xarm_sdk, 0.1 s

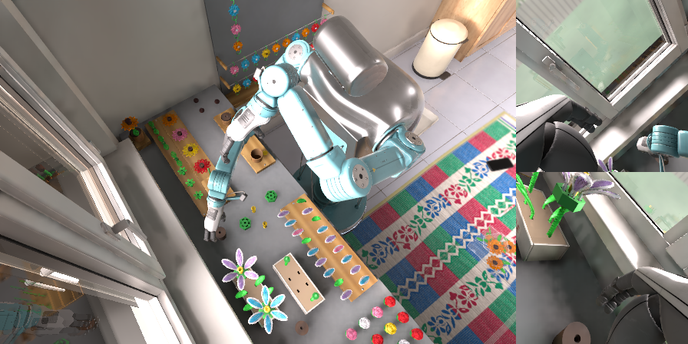R 648 8 95, -1 1 -100, 87 49 -1, 64, tips 15 7 125, 24 86 125, 6 87 126. L 492 4 522, 0 0 -100, -100 0 0, 96, tips 15 12 123, 21 -106 124, 4 -106 125. Base. Camera 705 420 1248, -24 -40 -88, -82 57 -3
right.set_servo_cartesian([647.7, 7.7, 94.9, -179.5, -0.7, 119.5])
right.set_gripper_position(566)
right.move_thumb(14.9, 7.4, 124.6)
right.move_index(23.7, 86.1, 125.4)
right.move_middle(6.5, 86.5, 125.7)
left.set_servo_cartesian([492.5, 3.9, 522.4, 180.0, 0.1, -90.1])
left.set_gripper_position(850)
left.move_thumb(15.2, 12.0, 123.1)
left.move_index(21.2, -105.7, 124.2)
left.move_middle(4.1, -106.2, 125.3)
base.move(0.0, 0.0, 0.0)

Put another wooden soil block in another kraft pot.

right.set_servo_cartesian([648.2, 7.6, 79.2, -179.8, -0.7, 119.4])
right.set_gripper_position(570)
right.move_thumb(15.0, 7.1, 124.6)
right.move_index(24.0, 86.0, 125.4)
right.move_middle(6.4, 86.7, 125.7)
left.set_servo_cartesian([492.3, 4.1, 522.5, 180.0, 0.0, -90.1])
